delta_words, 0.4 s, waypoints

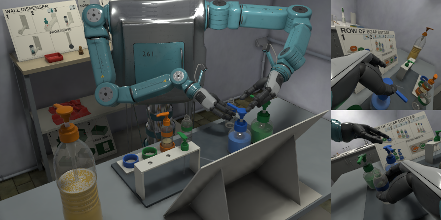R 221 618 1109, 85 53 2, 3 0 -100, 31, tips 15 23 124, 23 70 125, 7 70 125. L 246 511 982, -82 57 -4, -5 0 100, 39, tips 15 -15 124, 15 -95 127, 6 -43 74. Base. Camera 707, -1 48 88, 100 2 0

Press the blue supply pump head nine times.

R left 25 down 2 near 31 cw 18 close 15t502525493i499488497m500488496 L left 3 down 8 tipaway 0 close 3t500497500i500497499m500500501 B500500500
